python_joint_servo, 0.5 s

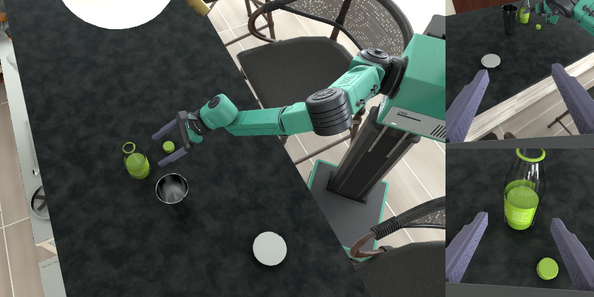R joints 113 12 124 99 155 35 -114, 417 -689 1116, 51 -66 -55, -79 -62 2, 80. L joints 65 43 -20 107 -68 85 -9, 371 34 1383, 14 -89 -43, -96 -23 17, 80. Torso joints 873. Camera 821 -313 2070, -44 -19 -88, -37 93 -2
right.servo_j([1.970, 0.207, 2.169, 1.731, 2.708, 0.619, -1.996])
right.gripper.move(0.080)
left.servo_j([1.129, 0.753, -0.348, 1.861, -1.188, 1.476, -0.152])
left.gripper.move(0.080)
torso.move(0.873)

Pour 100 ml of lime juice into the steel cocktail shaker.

right.servo_j([1.667, 0.176, 2.086, 1.595, 2.858, 0.653, -1.776])
left.servo_j([1.126, 0.753, -0.348, 1.863, -1.188, 1.475, -0.152])
